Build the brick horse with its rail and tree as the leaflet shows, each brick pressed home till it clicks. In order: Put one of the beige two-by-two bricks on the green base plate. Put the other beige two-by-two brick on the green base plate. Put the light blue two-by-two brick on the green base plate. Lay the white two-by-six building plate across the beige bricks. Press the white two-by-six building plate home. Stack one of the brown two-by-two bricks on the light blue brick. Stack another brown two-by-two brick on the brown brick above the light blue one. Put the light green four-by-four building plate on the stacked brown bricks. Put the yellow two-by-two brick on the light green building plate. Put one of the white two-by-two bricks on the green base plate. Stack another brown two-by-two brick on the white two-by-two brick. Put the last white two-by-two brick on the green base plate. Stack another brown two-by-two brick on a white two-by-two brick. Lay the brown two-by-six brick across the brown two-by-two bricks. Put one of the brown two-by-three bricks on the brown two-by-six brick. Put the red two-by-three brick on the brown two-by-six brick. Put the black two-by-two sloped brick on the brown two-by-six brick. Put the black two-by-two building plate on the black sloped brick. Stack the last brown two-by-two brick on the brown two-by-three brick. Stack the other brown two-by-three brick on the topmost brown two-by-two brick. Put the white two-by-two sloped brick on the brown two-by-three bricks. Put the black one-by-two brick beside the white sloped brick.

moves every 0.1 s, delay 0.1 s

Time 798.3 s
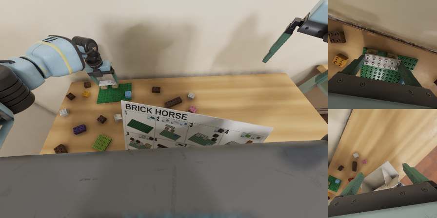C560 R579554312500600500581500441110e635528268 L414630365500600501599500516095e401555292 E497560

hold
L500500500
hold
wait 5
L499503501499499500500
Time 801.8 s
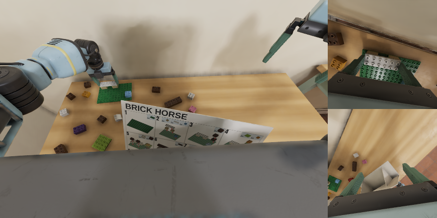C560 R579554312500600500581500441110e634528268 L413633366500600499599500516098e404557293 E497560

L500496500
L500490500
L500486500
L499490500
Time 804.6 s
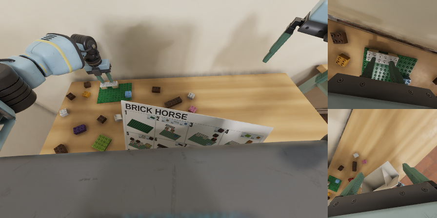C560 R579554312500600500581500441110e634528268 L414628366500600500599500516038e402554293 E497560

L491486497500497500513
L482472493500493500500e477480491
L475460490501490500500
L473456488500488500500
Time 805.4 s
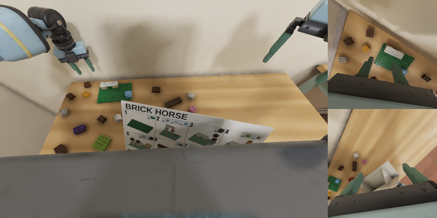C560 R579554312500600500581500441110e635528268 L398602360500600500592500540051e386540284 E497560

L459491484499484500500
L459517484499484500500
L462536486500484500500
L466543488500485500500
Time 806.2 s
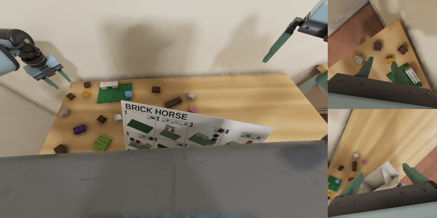C560 R579554312500600500581500441110e635528268 L368617347500600500564500577051e373546272 E497560

L491527497500495500500
L497514499
L500505501
hold
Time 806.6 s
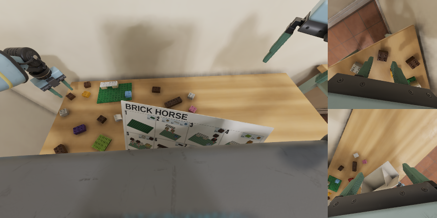C560 R579554312500600500581500441110e635528268 L363629345500600500557500582051e374552272 E497560

hold
hold
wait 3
L499509500500498500500
L497518501500496500500
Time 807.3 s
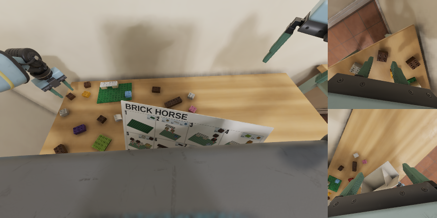C560 R579554312500600500581500441110e635528268 L363630345500600500557500582051e375552272 E497560

L498521501500497500500
L499516501
L500509501
hold
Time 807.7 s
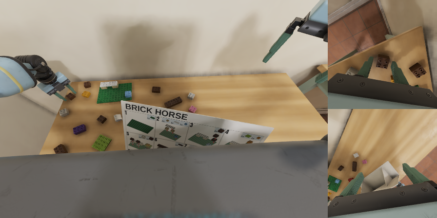C560 R579554312500600500581500441110e635528268 L362637345500600500554500584051e377557274 E497560

hold
hold
L500500500500500500460
L500500500500500500460
L500500500500500500460
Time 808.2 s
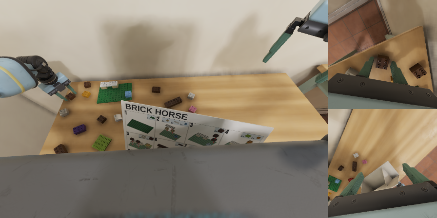C560 R579554312500600500581500441110e635528268 L362638345500600500554500584040e378557274 E497560

L500500499500500500467
hold
hold
L501491501e498492500
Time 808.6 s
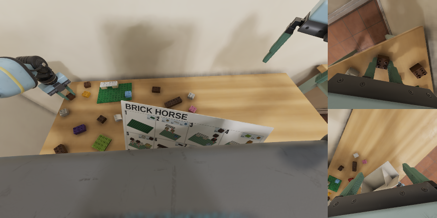C560 R579554312500600500581500441110e635528268 L362638345500600500554500584030e377557274 E497560

L501477501500499500500e494484498
L509466502500497500500
L524464505500494500500
L538472508500490500500
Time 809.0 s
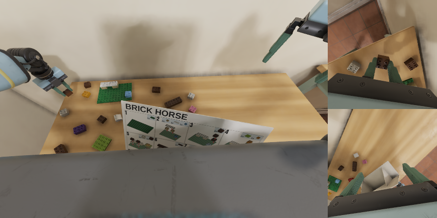C560 R579554312500600500581500441110e635528268 L365627346500600500551500586030e375552273 E497560

L547484511499489500500
L552494512499488499500
L553498513500487499500
L552500512500487500500
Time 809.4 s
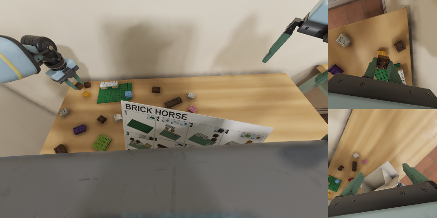C560 R579555312500600500581500441110e634528268 L385621351500600500536500593030e378548276 E497560

L552500512500486500500
L553500512500486500500
L553500512500486499500e527498520
L553500512500486499500
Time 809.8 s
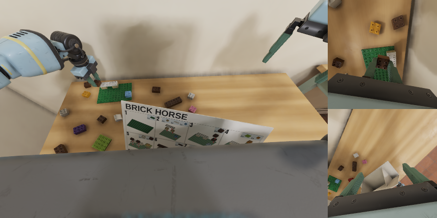C560 R579555312500600500581500441110e635528268 L408621357500600500516500599030e387548284 E497560

L551499513500487500500
L552502512500487500500
L552506512500488500500
L544514510500489500500
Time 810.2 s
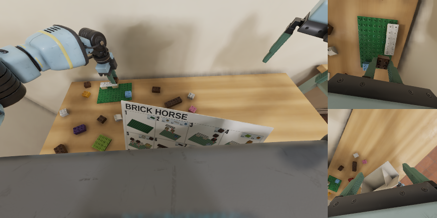C560 R579554312500600500581500441110e635528268 L430622363500600500496500600030e401548293 E497560

L532525508500491500500
L517527505501494500500
L506519502
L500508501
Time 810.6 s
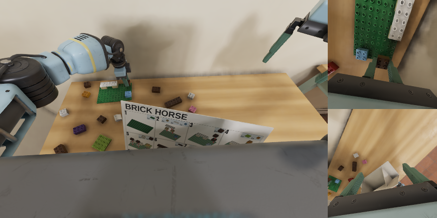C560 R579554312500600500581500441110e634528268 L442631366500600500485500599030e415554297 E497560

L500503499500500500500
L500500500
hold
hold
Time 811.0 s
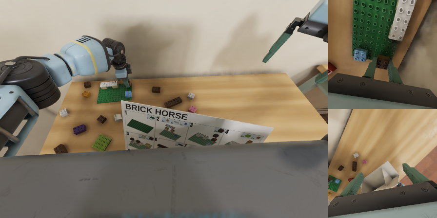C560 R579554312500600500581500441110e634528268 L442632366500600500485500599030e416555297 E497560

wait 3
L499504500
L499509500
L499509500499500500500
L500507500
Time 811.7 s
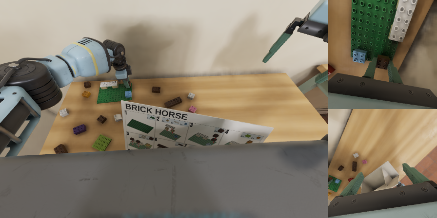C560 R579554312500600500581500441110e635528268 L442634366500600500485500599030e416556297 E497560

L501509500
L501512500
L500513500500500500500
L500512499
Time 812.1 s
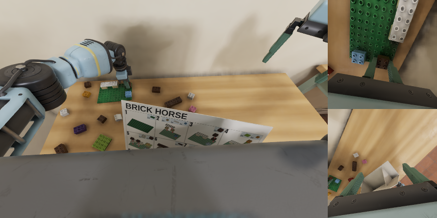C560 R579554313500600500581500441110e634528269 L442635368500600500485500599031e418558298 E497560

L500509499
L501506500
hold
hold
L500501499
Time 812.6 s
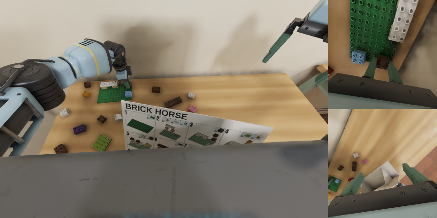C560 R579554312500600500581500441110e635528268 L442635367500600500484500599030e418557298 E497560

L500498499
L501497500
hold
L501500500
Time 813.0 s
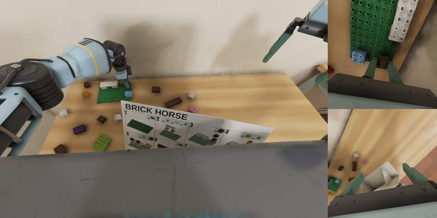C560 R579554312500600500581500441110e635528268 L442635366500600500485500599030e417557297 E497560

L500502500
L500503500
L500504500
L500508500
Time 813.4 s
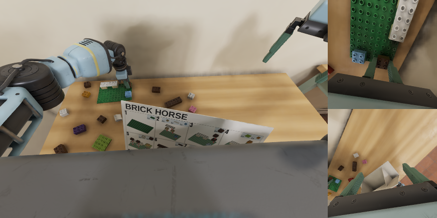C560 R579554312500600500581500441110e635528268 L442635367500600500485500599030e417557297 E497560

L500511499
L500511499
hold
L500506499
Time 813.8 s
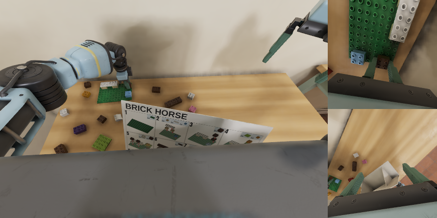C560 R579554312500600500581500441110e634528268 L442636367500600500485500599030e418558298 E497560

L500503499
L500502500
hold
hold
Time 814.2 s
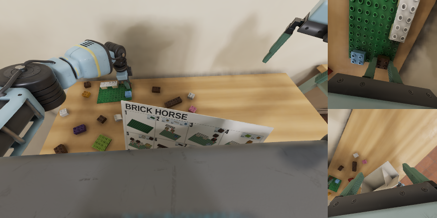C560 R579554312500600500581500441110e635528268 L442636367500600500485500599030e418558297 E497560

hold
L500502499500500500520
hold
hold
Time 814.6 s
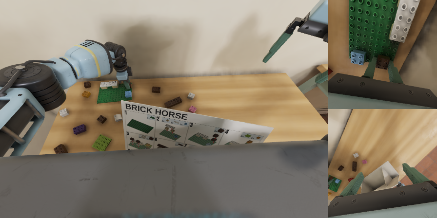C560 R579554312500600500581500441110e635528268 L442637366500600500485500599040e418558297 E497560

hold
L500497500
L499487497
L496477493500501500500
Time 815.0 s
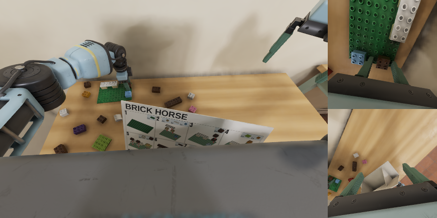C560 R579554312500600500581500441110e635528268 L442636366500600500485500599050e418558297 E497560

L490476481500505500500
L485481468500509500500
L480488460500512500500
L479493457499514500500
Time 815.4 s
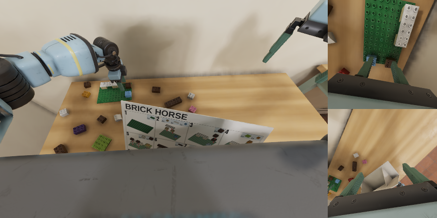C560 R579554312500600500581500441110e635528268 L438627357500600501494499600050e403551293 E497560

L479496455499515500500e457488475
L479497455500516500500
L478497454500517500500
L478498454499517500500
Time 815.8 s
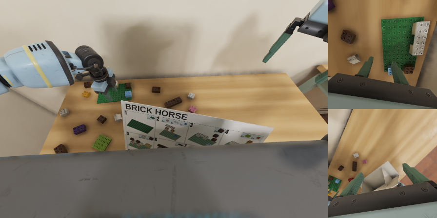C560 R579554312500600500581500441110e634528268 L429625337500600501516499599050e384546282 E497560

L478499455499516500500
L479500456499515500500
L482506461499513500500
L485512469499510500500
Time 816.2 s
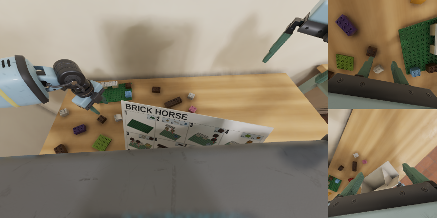C560 R579554312500600500581500441110e635528268 L421624318500600500539500592050e370545268 E497560

L491514482500506500500
L497511493
L500506499
hold
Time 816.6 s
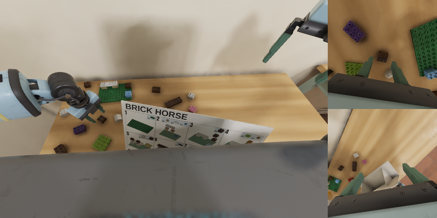C560 R579554312500600500581500441110e635528268 L418629311500600500546499589050e366547261 E497560

hold
hold
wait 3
L499510500e502500503
L499519500
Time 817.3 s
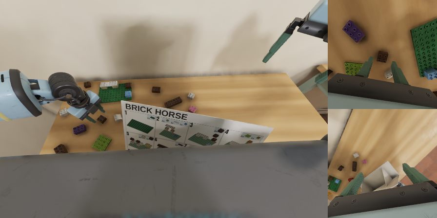C560 R579554312500600500581500441110e635528268 L418630311500600500545500589050e366547261 E497560

L499520501
L500516500
L500509500
hold
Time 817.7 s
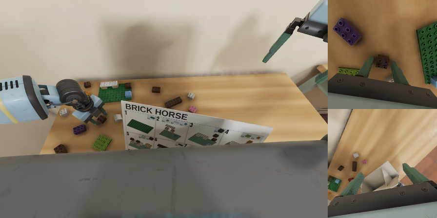C560 R579554312500600500581500441110e635528268 L417637311500600500545500589050e367549263 E497560

hold
L500500500500500500460
L500500500500500500460
L500500500500500500460
L501500500500500500464
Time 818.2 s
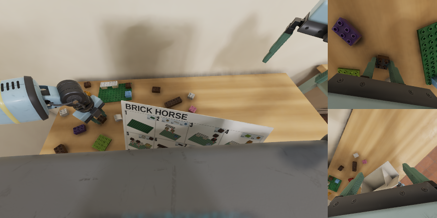C560 R579554312500600500581500441110e635528268 L417638311500600500545500589031e367549263 E497560

hold
L500500500
L500498500
L501487503
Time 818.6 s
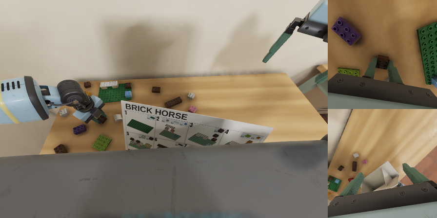C560 R579554312500600500581500441110e635528268 L417638311500600500545500589030e367549263 E497560

L504476508
L510474521499495500500
L516479533499490500500
L520486542500487500500
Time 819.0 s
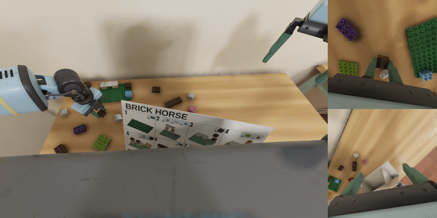C560 R579554312500600500581500441110e635528268 L420629318500600500541500591030e368547265 E497560

L521491545501486500500e529498532
L521494544500484500500e532498532
L521495544500484500500
L522496544500484500500
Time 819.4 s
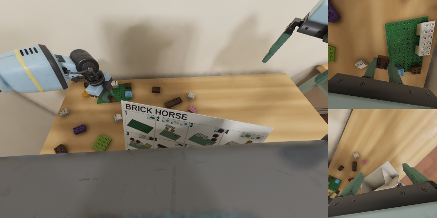C560 R579555312500600500581499441110e635528268 L428625337500600499520501598030e380546279 E497560

L522495545501484500500
L521497545501484500500
L520499543501485500500
L517505537501488500500
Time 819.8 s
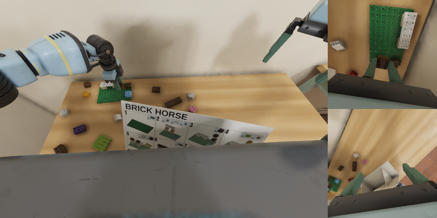C560 R579554312500600500581500441110e635528268 L437623356500600499496501600030e397548291 E497560

L514511530500491500500
L507513517500495500500
L502510506
hold
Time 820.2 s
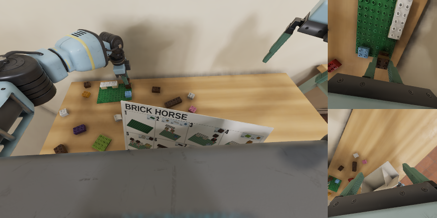C560 R579554312500600500581500441110e634528268 L442627367500600499485501599030e414552297 E497560

hold
hold
hold
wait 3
L500504500
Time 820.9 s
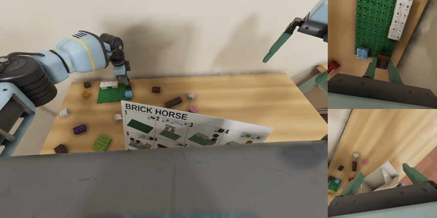C560 R579554312500600500581500441110e635528268 L442628367500600500485500599030e415553297 E497560

L500507500500499500500
L500507500
L500506500
L500509500
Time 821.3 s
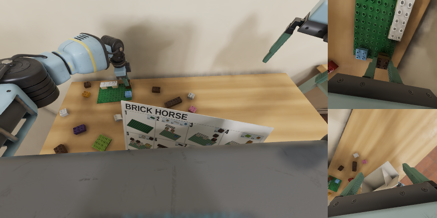C560 R579554312500600500581500441110e635528268 L442630367500600500484500599030e415554297 E497560

L500511500
L499512500
L499509500
L499506500
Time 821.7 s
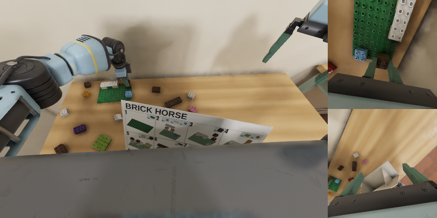C560 R579554312500600500581500441110e634528268 L442631367500600500484500599030e416555298 E497560

L499503500
L499502500
hold
hold
L500502500500500500540
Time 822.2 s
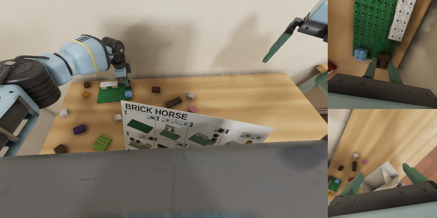C560 R579554312500600500581500441110e634528268 L442631367500600500484500599030e416555298 E497560

L500502500500500500540
L499502500500500500540
L499500500500500500538
hold
